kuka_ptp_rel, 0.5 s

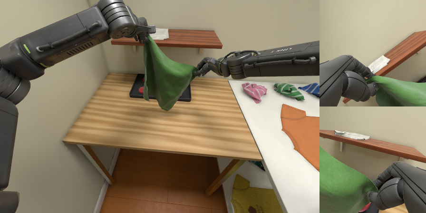R joints 124 26 -145 86 24 -3 145, 682 -99 1152, 21 55 -81, 97 -1 25, 0, tips 12 40 101, 14 48 105, 3 46 104, -10 42 103, -24 44 92. L joints 101 37 -81 94 48 -64 65, 667 111 1285, 46 -14 -88, -88 0 -47, 0, tips 15 -43 101, 19 -47 107, 3 -37 102, -10 -38 102, -23 -40 92. Torso joints 800. Base. Head 6 45. Camera 136 8 1472, 71 7 -70, 10 -100 0

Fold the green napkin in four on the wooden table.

R: PTP_REL {A1 6.01, A2 1.81, A3 0.43, A4 7.73, A5 20.46, A6 -10.57, A7 -25.69}
L: PTP_REL {A1 -1.49, A2 3.23, A3 -1.69, A4 3.90, A5 -0.19, A6 1.40, A7 2.15}
SET_torso({t1 -0.9})
